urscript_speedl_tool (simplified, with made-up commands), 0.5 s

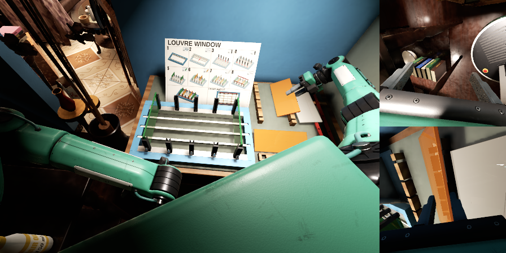R 505 653 639, -57 82 6, 81 58 -8, 28. L -160 622 124, -48 87 -3, 82 44 -36, 110. Base. Head -24 56. Camera 712, 0 83 56, 100 0 0

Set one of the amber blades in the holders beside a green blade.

right: speedl(in_tool([0.000, -0.040, -0.009, 0.00, 0.00, 0.00]), a=5)
right: rq_move(255)
left: speedl(in_tool([0.000, 0.000, 0.000, 0.00, 0.00, 0.00]), a=5)
left: rq_move(0)
set_base([0.000, 0.000, 0.000])
set_head([0.00, 0.00])
